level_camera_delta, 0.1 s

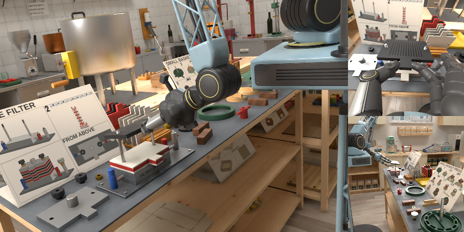R -102 299 871, -67 50 55, 64 1 77, 25, tips 0 -26 175, 30 95 176, 0 22 178, -30 95 176. Base. Camera 472, -4 30 95, 99 13 0

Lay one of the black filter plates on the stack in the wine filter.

R500513500500500500485t500522492i500500500m500467485 B500500500
